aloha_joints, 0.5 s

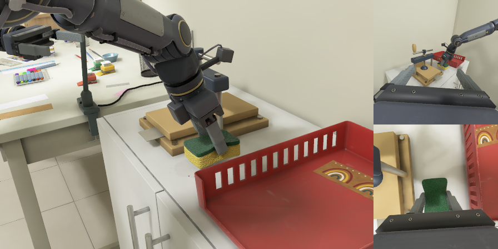R joints 6 45 25 84 123 -49 44, 613 -145 52, 36 0 -93, 0 -100 0, 51. L joints 25 9 -8 129 85 70 30, 426 198 211, 64 -76 -7, -77 -64 -1, 110. Torso joints 429. Camera 287 -719 396, 39 82 -42, 89 -46 -7
[0.441, 0.160, -0.135, 2.254, 1.482, 1.226, 0.525, 1.00, 0.102, 0.794, 0.428, 1.473, 2.139, -0.848, 0.768, 0.47, 0.429]

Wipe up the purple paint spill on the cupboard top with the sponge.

[0.440, 0.160, -0.135, 2.253, 1.483, 1.225, 0.525, 1.00, 0.089, 0.770, 0.391, 1.606, 2.083, -0.768, 0.881, 0.45, 0.429]
